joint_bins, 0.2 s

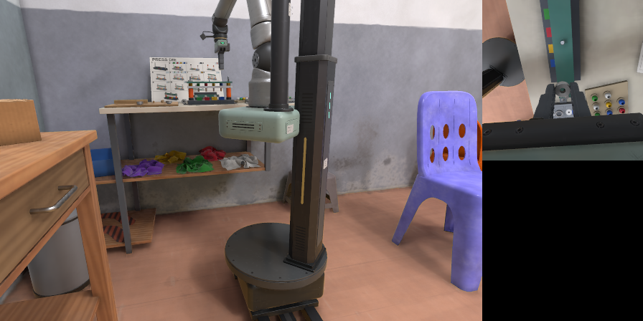R joints 34 17 0 98 0 65 101, 443 -274 985, 0 0 -100, 71 -70 0, 22. Torso joints 421. Base. Camera -402 906 876, 51 -82 -26, -85 -52 -1

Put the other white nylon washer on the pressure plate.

136 130 124 131 130 123 115 0 128 128 128 128
